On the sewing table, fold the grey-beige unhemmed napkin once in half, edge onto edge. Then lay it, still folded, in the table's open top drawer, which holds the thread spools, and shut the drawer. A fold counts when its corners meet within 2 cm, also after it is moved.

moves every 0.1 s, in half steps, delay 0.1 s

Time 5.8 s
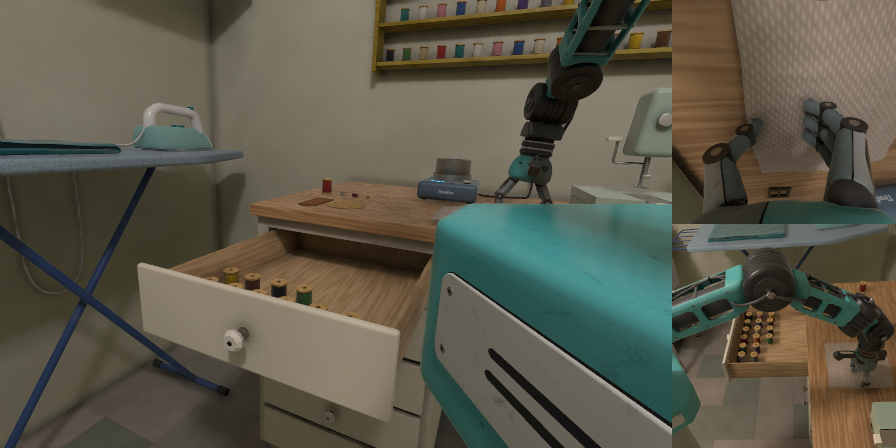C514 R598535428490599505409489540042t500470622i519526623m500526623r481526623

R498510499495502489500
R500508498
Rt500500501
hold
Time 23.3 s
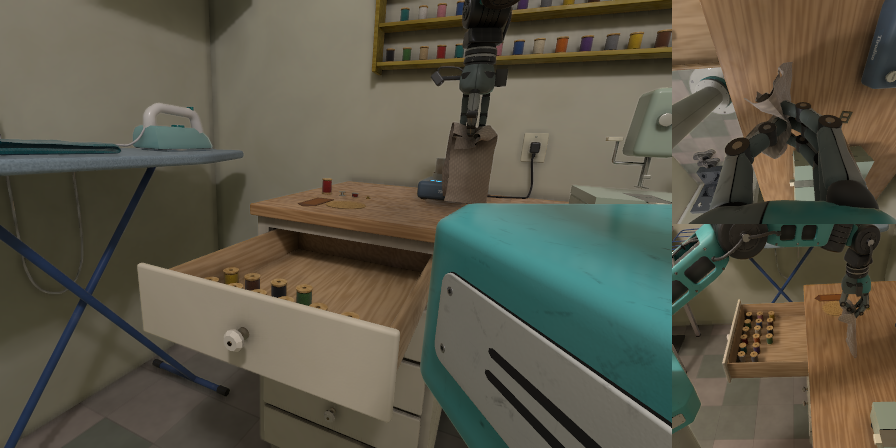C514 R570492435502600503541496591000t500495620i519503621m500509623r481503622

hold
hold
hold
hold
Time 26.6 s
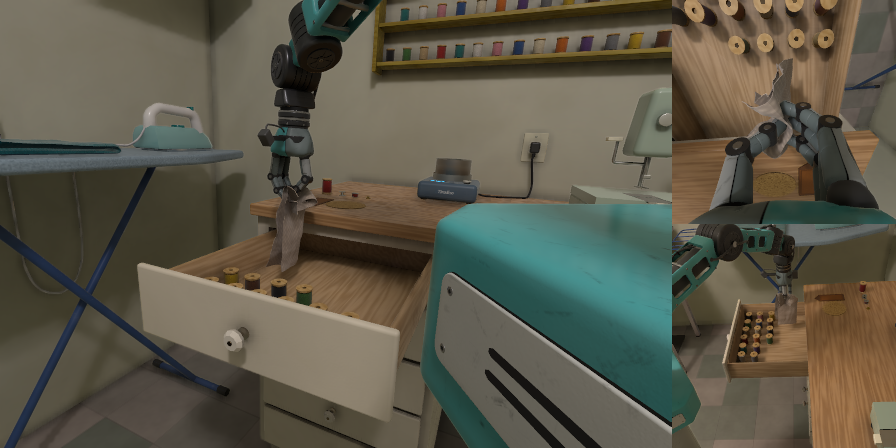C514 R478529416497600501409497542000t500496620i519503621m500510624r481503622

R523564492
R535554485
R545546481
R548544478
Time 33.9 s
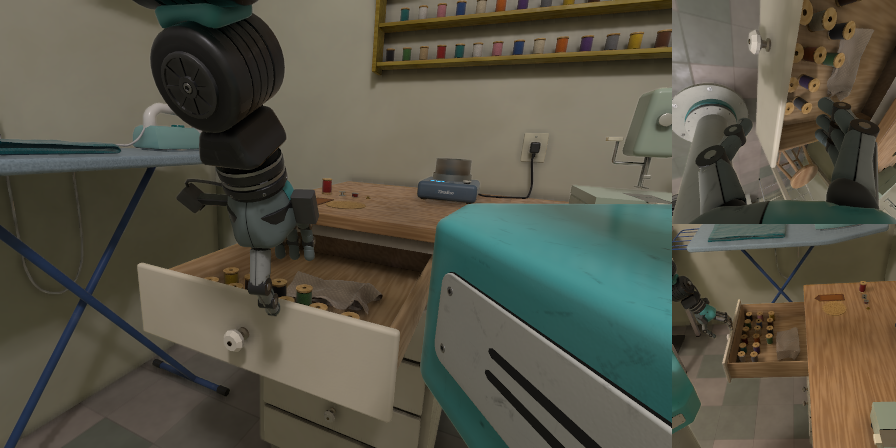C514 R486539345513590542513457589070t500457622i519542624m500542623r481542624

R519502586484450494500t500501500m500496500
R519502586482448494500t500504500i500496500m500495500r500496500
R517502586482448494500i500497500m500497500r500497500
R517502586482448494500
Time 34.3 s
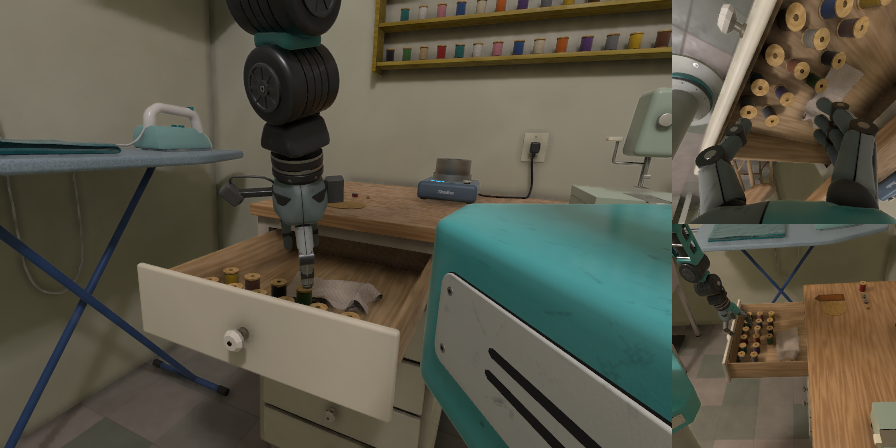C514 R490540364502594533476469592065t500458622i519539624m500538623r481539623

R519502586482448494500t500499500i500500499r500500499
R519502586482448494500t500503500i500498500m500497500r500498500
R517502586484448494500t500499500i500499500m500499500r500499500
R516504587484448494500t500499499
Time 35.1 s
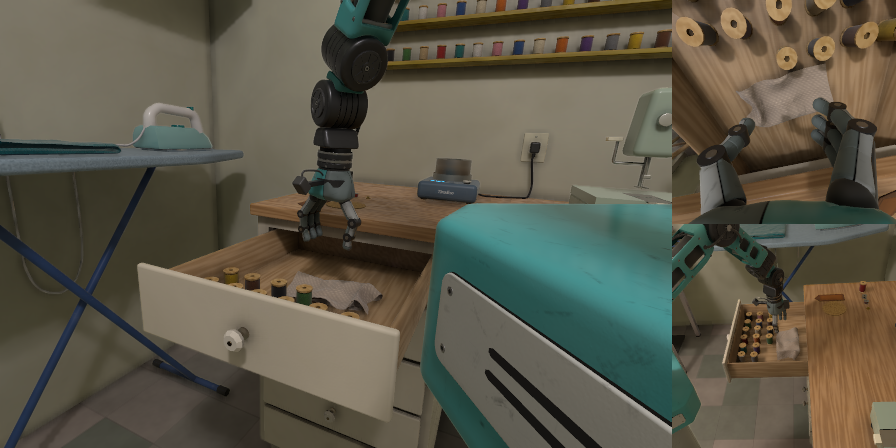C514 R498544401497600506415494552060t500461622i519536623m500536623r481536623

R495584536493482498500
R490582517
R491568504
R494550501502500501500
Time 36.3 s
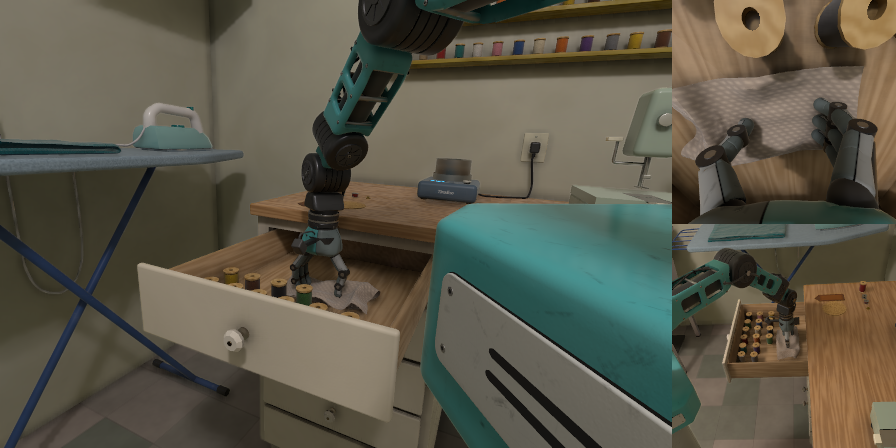C514 R493572410498600501409498541062t500460622i519537623m500537623r481537623

R468506512t500503500
R468506512t500504500
R468506512
R468506514t500504500
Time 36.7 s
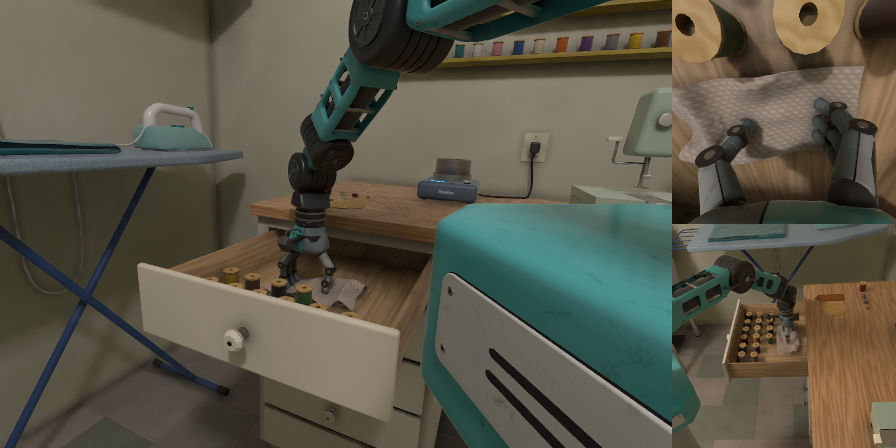C514 R487572413498600501409498541062t500460622i519537623m500536623r481537623

R470506514t500504500
R476504510t500504500
R484492504t500505500
R494476501
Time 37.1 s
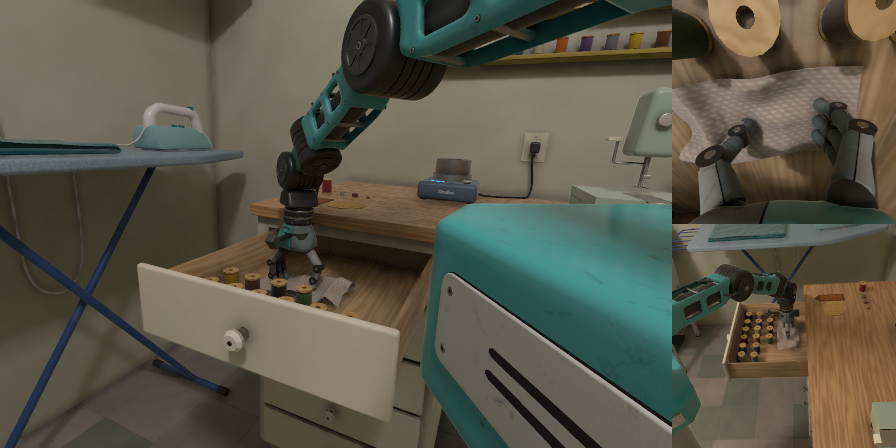C514 R481572415498600501409498541060t500462621i519537623m500536623r481537623

R502462500t500501500
R509458496t500498500
R517446494
R522434490
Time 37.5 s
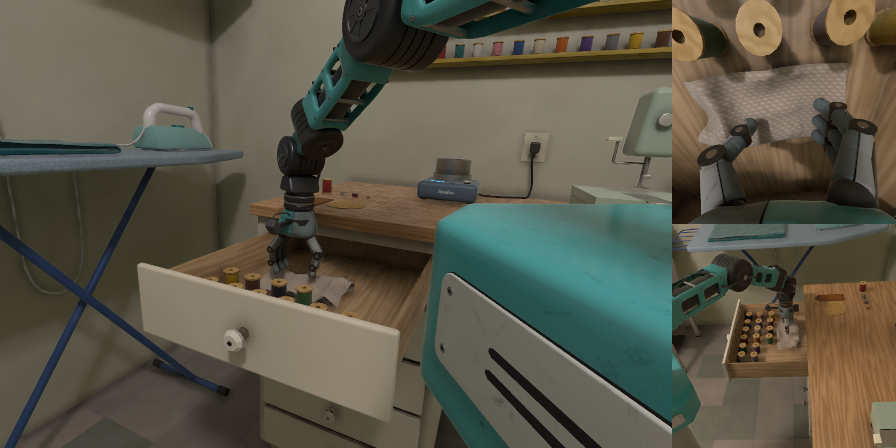C514 R482563415497600501409497541058t500464622i519537623m500537623r481537623

R524426490
R524428490
R520444491
R513464495
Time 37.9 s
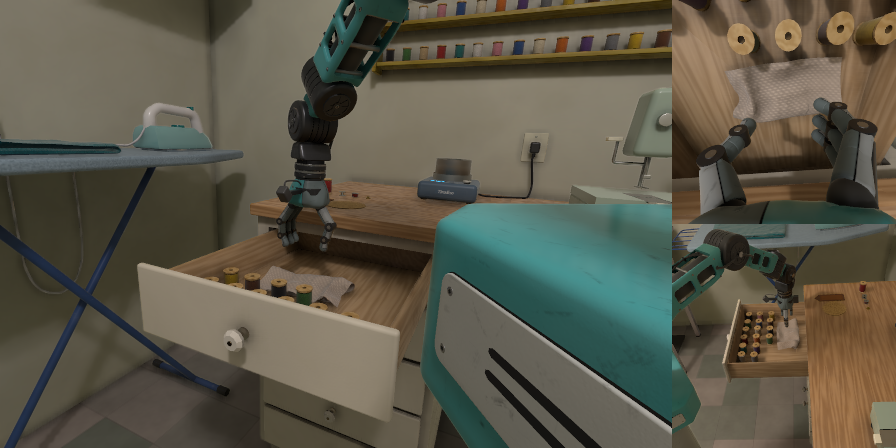C514 R487548412497600502409497541059t500463621i519537623m500537623r481537623

R506484499
hold
hold
R494514501t500502500i500498500m500499500r500498500
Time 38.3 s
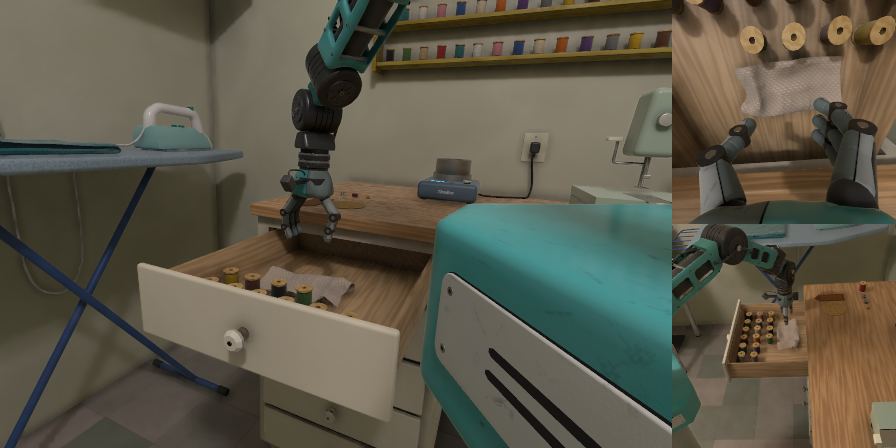C514 R489545412497600501409497541059t500462621i519537623m500537623r481537623

R488532503t500505500i500495500m500495500r500495500
R483550504m500492500
R481560505t500505500i500495500m500495500r500495500
R479564505t500505500i500495500m500495500r500495500
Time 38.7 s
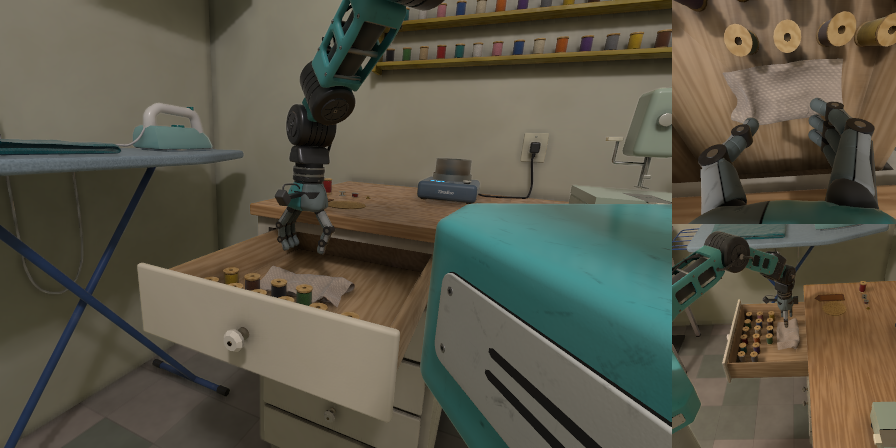C514 R486553413498600501409497541051t500466622i519533623m500532623r481533623

R479560505t500505500i500495500m500496500r500495500
R484548504t500502500i500499500m500499500r500499500
R490536502t500505500i500497500m500497500r500497500
R494532501t500502500i500498500m500498500
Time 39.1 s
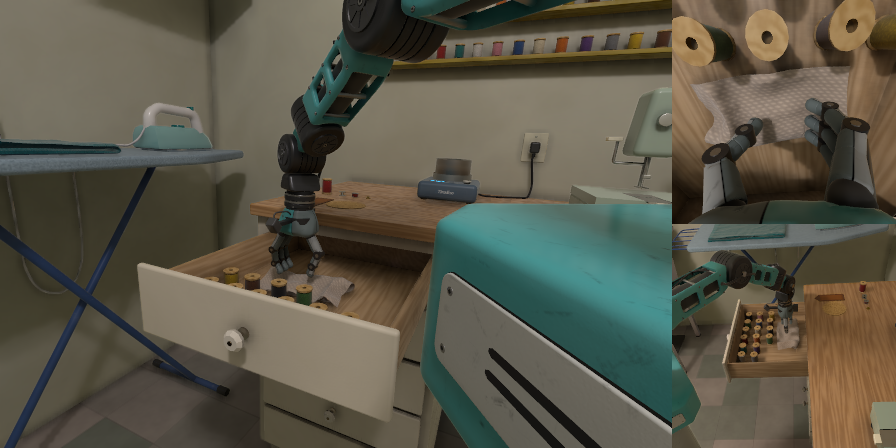C514 R482565414498600501409497541044t500470622i519529623m500528623r481529623

R496532501t500503500
R498528500t500501500
R502524500
R511514495
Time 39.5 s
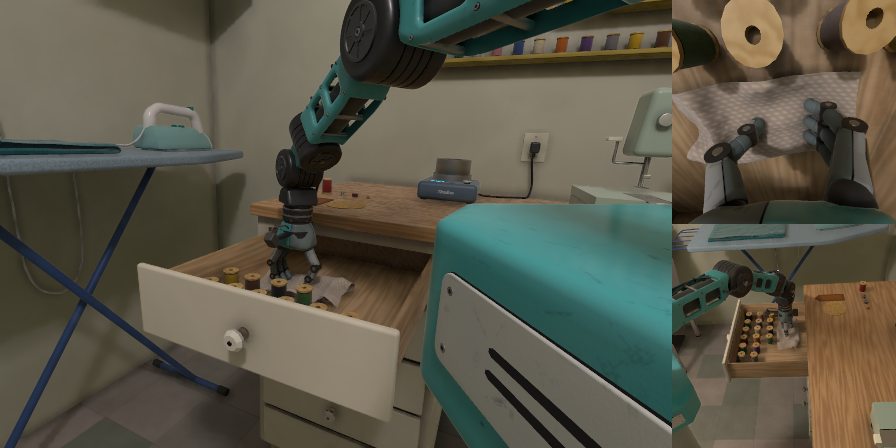C514 R481571414498600501409497541040t500472622i519527623m500527623r481527623

R522506490t500499500
R532506486500500502500
R535506483t500497501
R535504483
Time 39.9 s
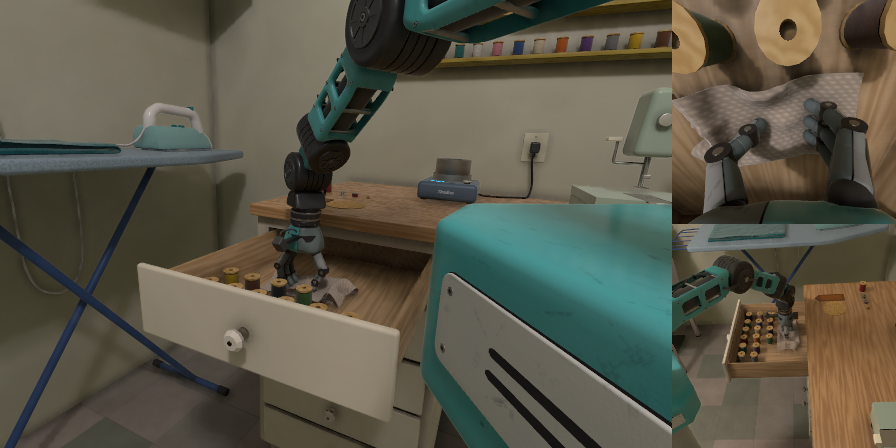C514 R486572412497600502409496541038t500474621i519527623m500527623r481527623

R535504485t500496502
R532506486t500495502
R526502487
R515494492t500494501
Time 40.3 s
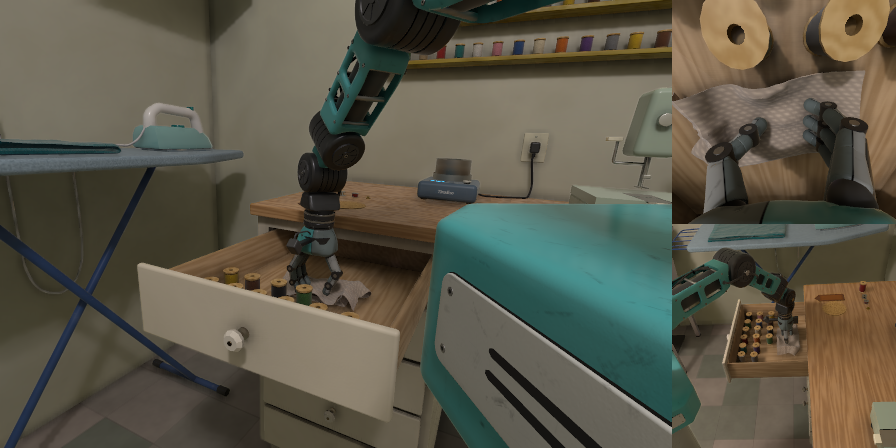C514 R492572409497600502409496541038t500474622i519527623m500527623r481527623

R504482499
R491470504t500499500
R478470510t500501500
R465482515
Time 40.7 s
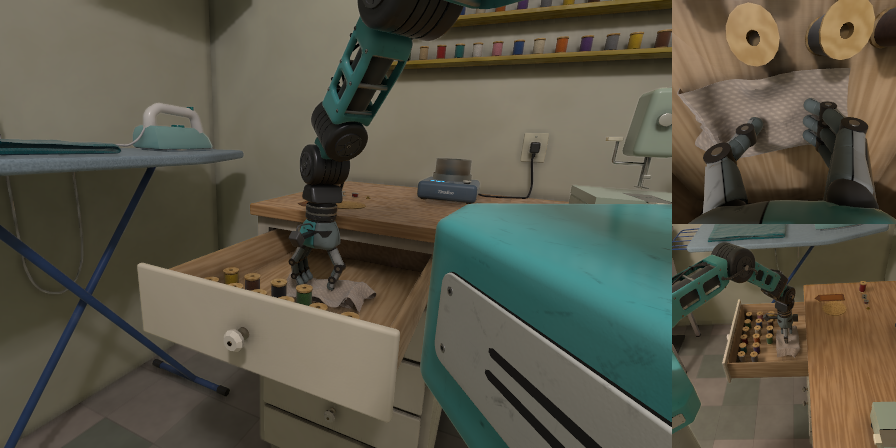C514 R492567409497600502409496541042t500470622i519527623m500527623r481527623

R457494519t500502499
R463500517
R474500511
R487500505
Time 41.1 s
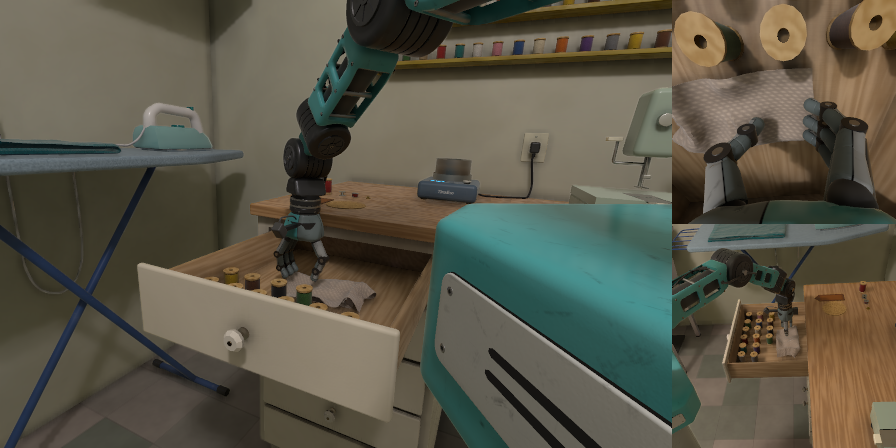C514 R484566413497600501409497541040t500472622i519527623m500527623r481527623

R494500501
hold
R500500500
R502502500
R504510499
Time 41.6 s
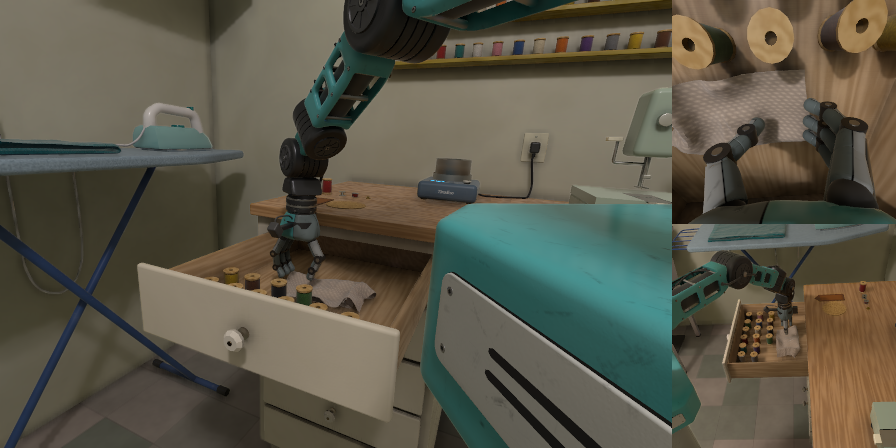C514 R483566413497600501409496541040t500472621i519527623m500527623r481527623

R507518496
R507522496
R504522499
R502520500
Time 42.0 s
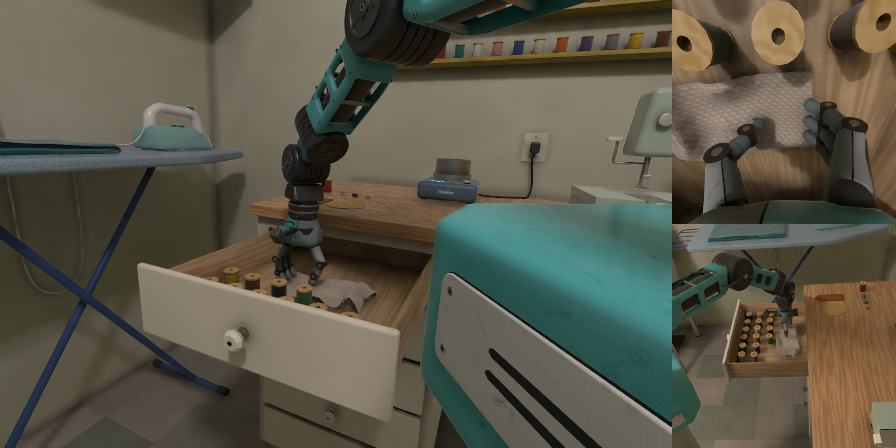C514 R484569412497600501409496541040t500472621i519527623m500527623r481527623

R502518500
hold
R500508500t500501501i500498500m500498500r500498500
Rt500502501i500499500
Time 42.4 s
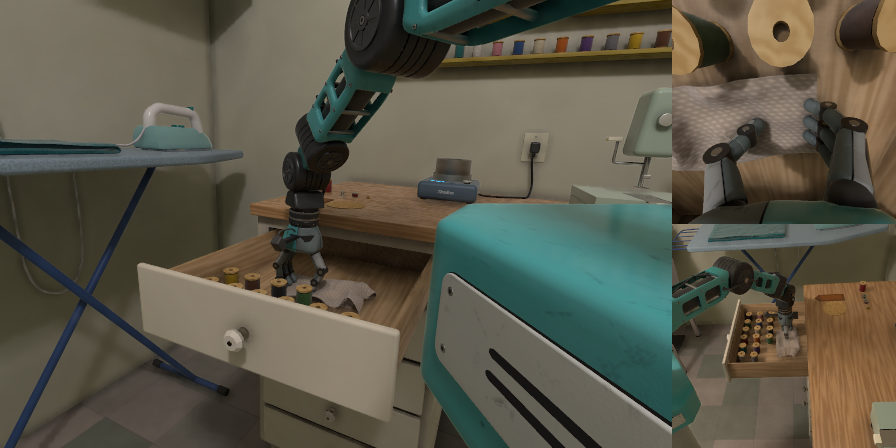C514 R484572412497600501409497541040t500472621i519527623m500527623r481527623

Rt500506499i500497499m500496499r500497499
Rt500510498i500495499m500495499r500495499
Ri500495499m500495499r500495499
Rt500508499i500496500m500496500r500496500
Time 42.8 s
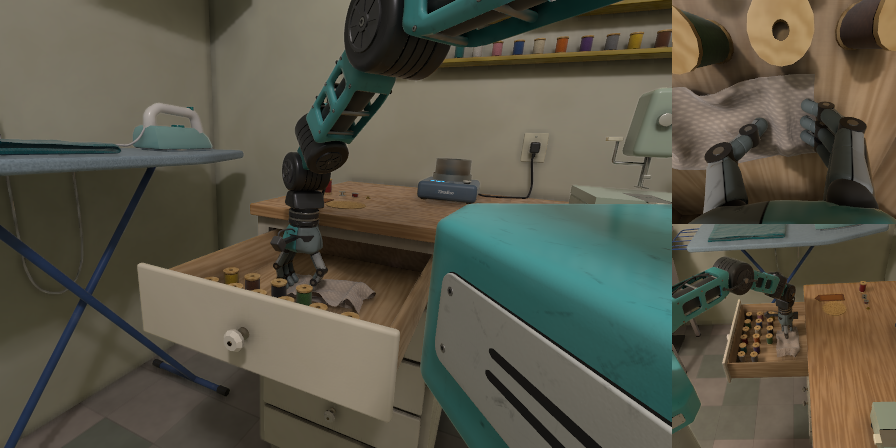C514 R484572413497600501409497541031t500477620i519523622m500523623r481523623

Rt500506500i500496500m500496500r500496500
hold
Rt500501500m500497500
Rt500499501r500498500
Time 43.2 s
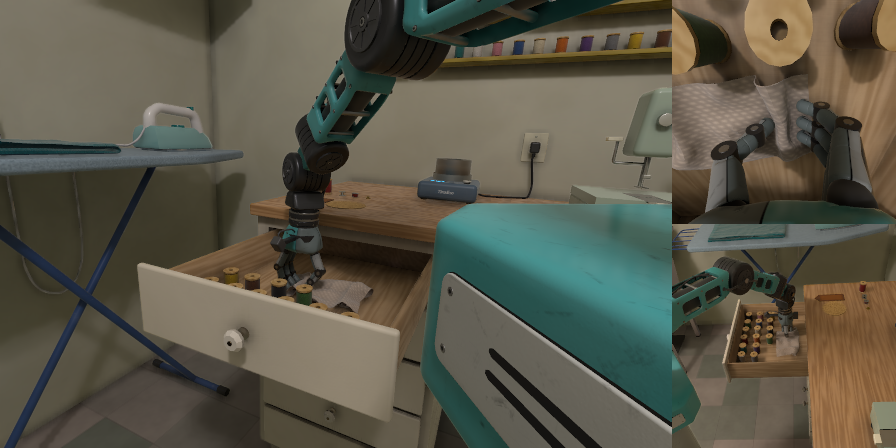C514 R484572413497600502409496541021t500483620i519519622m500519622r481519622

hold
Rt500497502i500500501m500501501r500500501
Ri500502501r500501501
Rt500501500i500499500m500499500r500499500
R501506498t500505499i500497499m500497499r500497499
Rt500504499
Rt500505499i500497500m500497500r500497500
Rt500504499i500497500m500497500r500497500
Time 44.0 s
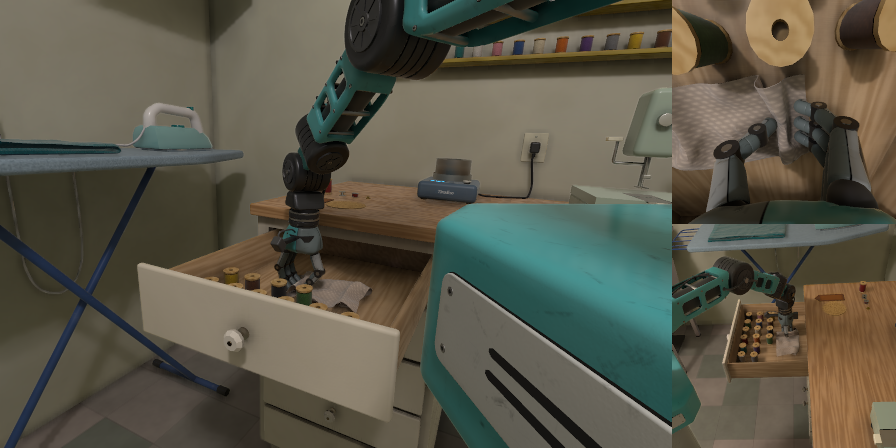C514 R484572413497600502409496541016t500486620i519517622m500516622r481517622

Rt500504499m500497500r500497500
Ri500498500m500497500r500497500
Rt500503500i500498500r500497500
Rt500503500i500498500m500498500
Ri500498500m500498500r500498500
Rt500503500i500498500m500498500r500498500
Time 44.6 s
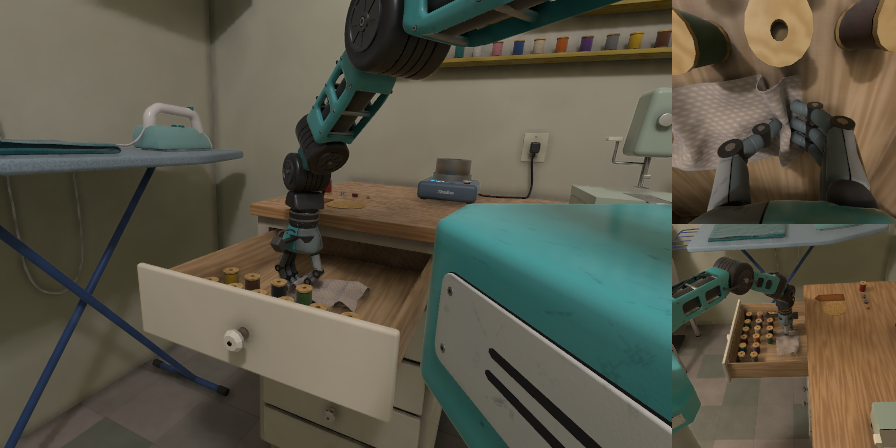C514 R484572413496600502409496541007t500491619i519513622m500512622r481512622

Ri500498500m500498500r500498500
Ri500498500m500498500r500498500
Rt500502499i500498500m500498500r500498500
Rt500502499i500498500m500498500r500498500
Rm500498500
Rt500502500m500498500
Ri500499500r500499500
Rt500502500m500498500
Ri500498500r500498500
Rt500502499
Rm500497500
Rt500503499
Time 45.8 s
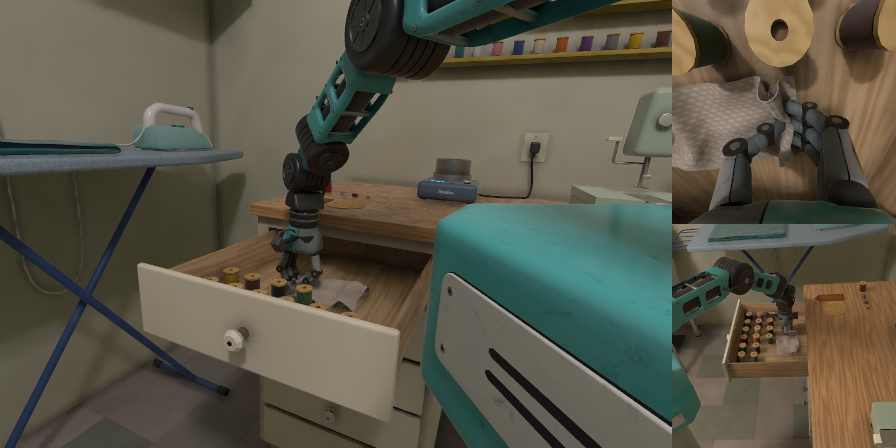C514 R484572413496600502409496541000t500494619i519508621m500509622r481508622

hold
Ri500499500r500499500
hold
hold
Rm500496499r500499500
Rt500503499
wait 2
R501498498i500499500
R501492498
R502488500r500499500
R504482499t500504499
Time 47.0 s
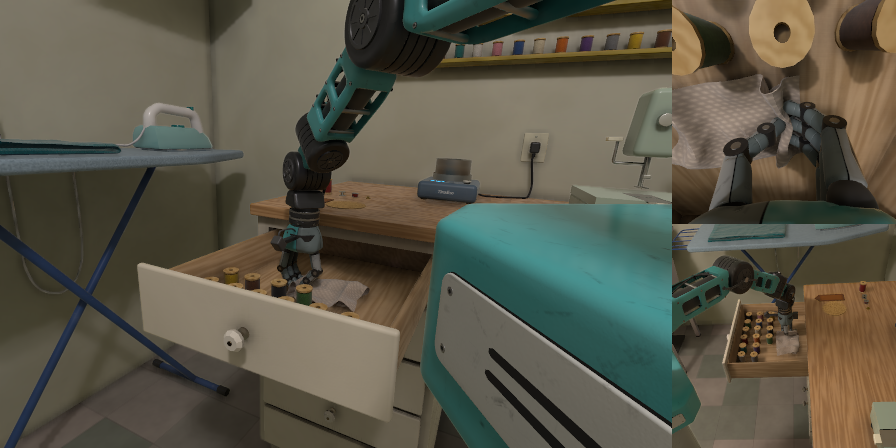C514 R484571412497600502409496541000t500494619i519507621m500509622r481507622

R507468496
R511454495
R519444493i500499500m500495499r500499500
R526436489t500504498
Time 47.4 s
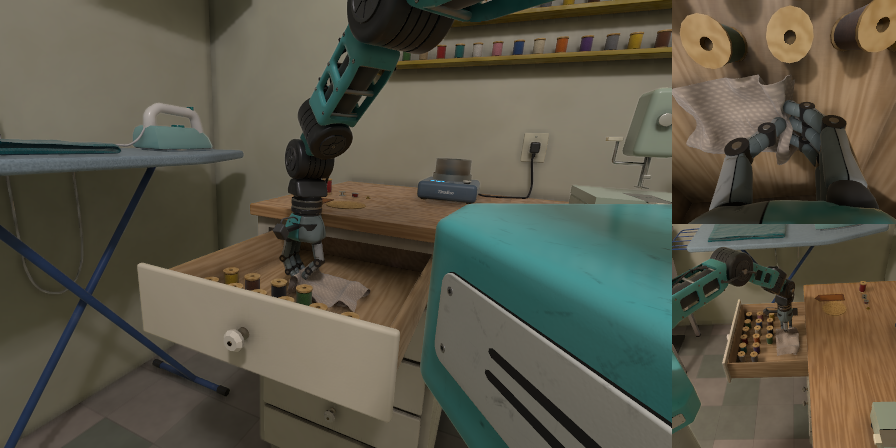C514 R486565412497600502409496541000t500495620i519506621m500510623r481506622

R533426485
R541418482i500499500m500494498r500498499
R549414480
R554414476
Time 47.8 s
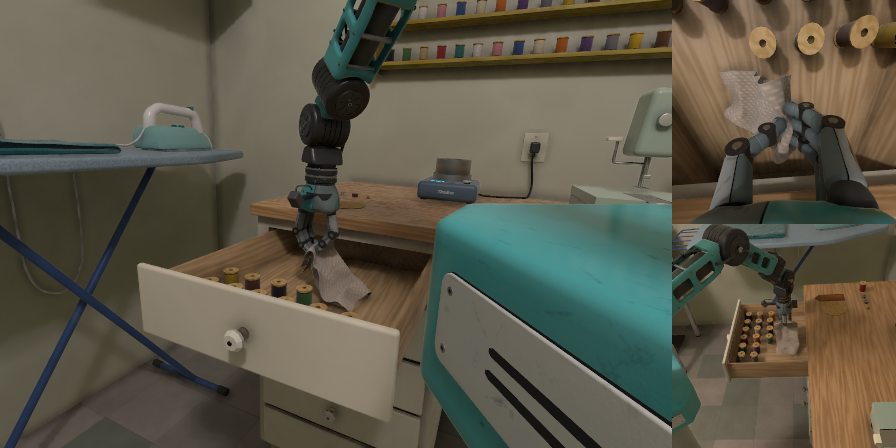C514 R493548408496600502409496541000t500495620i519505621m500510623r481505622

R556422476
R552434477
R541452483
R526468489
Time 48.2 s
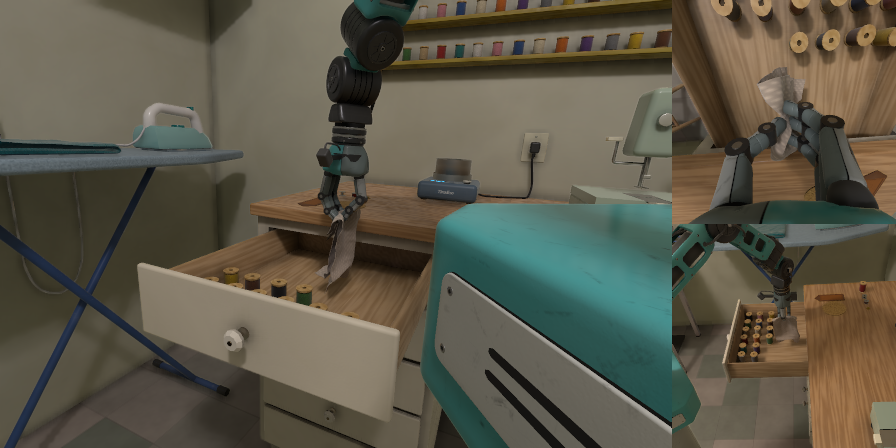C514 R505531403496600502409496541000t500495620i519505621m500510623r481504621

R513486495
R504496499
hold
hold
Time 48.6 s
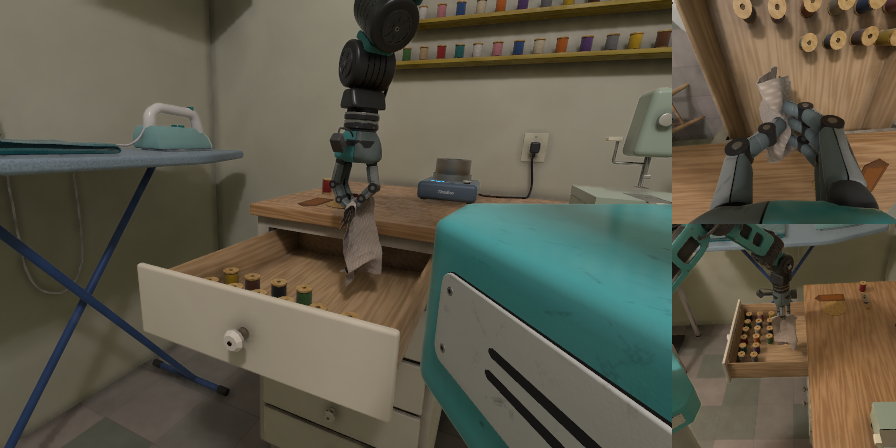C514 R509527401497600502409496541000t500495620i519505621m500510623r481504621

hold
hold
hold
hold
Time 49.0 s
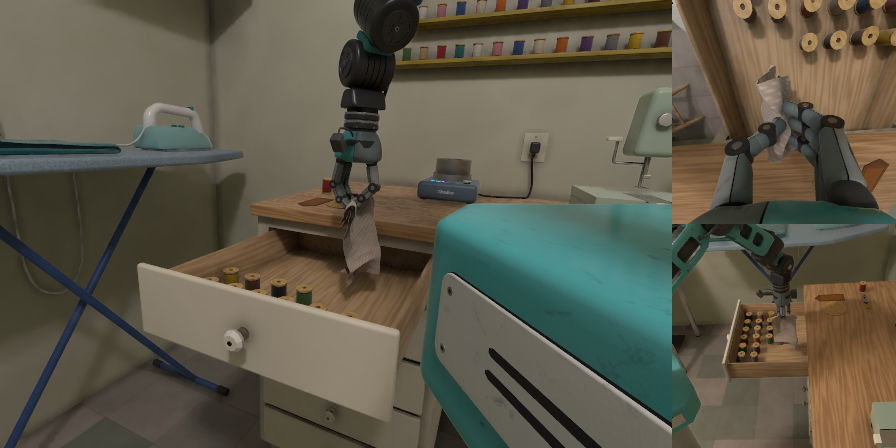C514 R509527401497600502409496541000t500495620i519505621m500510623r481504621

hold
hold
hold
hold
